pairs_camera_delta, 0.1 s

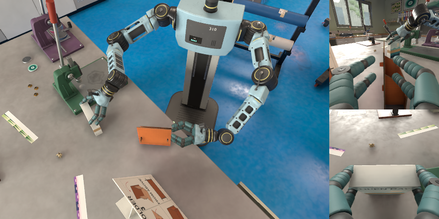R -350 17 1098, -66 69 31, -53 -71 46, 100, tips 19 -57 131, 19 60 131, -19 59 131, -19 -58 131. L 43 103 1035, -100 -7 3, 7 -82 57, 31, tips 19 23 131, 19 -24 131, -19 -23 131, -19 23 131. Base. Camera 1060, 1 -55 -84

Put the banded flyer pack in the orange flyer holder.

R: position x=-1 y=+3 z=+4 rotation rx=+0.3 ry=+0.2 rz=-0.1 grip=-16 thumb thumb_x=-1 thumb_y=+31 thumb_z=+0 index index_x=+0 index_y=-45 index_z=+0 middle middle_x=+0 middle_y=-44 middle_z=+0 ring ring_x=+0 ring_y=+39 ring_z=+1 | L: position x=+38 y=+3 z=-1 rotation rx=+0.0 ry=+0.1 rz=+0.1 grip=-1 thumb thumb_x=+0 thumb_y=+0 thumb_z=+0 index index_x=+0 index_y=+0 index_z=+0 ring ring_x=+0 ring_y=+0 ring_z=+0 | base forward=+0 left=+0 turn_left=+0.0
